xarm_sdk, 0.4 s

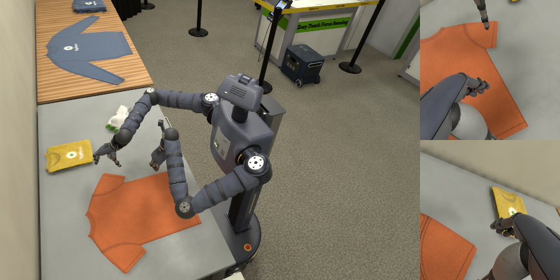R 620 -246 911, 0 0 -100, 86 -52 0, 96, tips 15 -12 123, 21 106 124, 4 106 125, -13 107 122, -28 104 102. L 357 -130 968, -43 -24 -87, -90 5 43, 96, tips 15 12 123, 21 -106 124, 4 -106 125, -13 -107 122, -28 -104 102. Base. Camera 624 785 2026, -35 -63 -69, -91 42 8
right.set_servo_cartesian([619.9, -245.5, 911.4, -180.0, 0.0, 58.9])
right.set_gripper_position(850)
right.move_thumb(15.0, -12.1, 123.0)
right.move_index(21.1, 105.7, 124.2)
right.move_middle(4.0, 106.4, 125.3)
right.move_ring(-12.5, 106.8, 121.6)
right.move_little(-28.2, 104.4, 102.2)
left.set_servo_cartesian([356.5, -129.6, 967.8, 153.7, -13.7, -86.2])
left.set_gripper_position(850)
left.move_thumb(15.0, 12.0, 123.1)
left.move_index(21.1, -105.7, 124.2)
left.move_middle(4.0, -106.2, 125.3)
left.move_ring(-12.6, -106.9, 121.5)
left.move_little(-28.2, -104.4, 102.2)
base.move(0.0, 0.0, 0.0)

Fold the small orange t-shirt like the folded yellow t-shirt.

right.set_servo_cartesian([619.7, -245.3, 911.8, -180.0, 0.0, 58.9])
right.move_thumb(14.9, -12.0, 123.1)
right.move_index(21.1, 105.6, 124.3)
right.move_middle(3.9, 106.3, 125.3)
right.move_ring(-12.6, 106.7, 121.6)
right.move_little(-28.2, 104.3, 102.2)
left.set_servo_cartesian([320.2, -162.5, 942.3, 165.8, -6.0, -89.4])
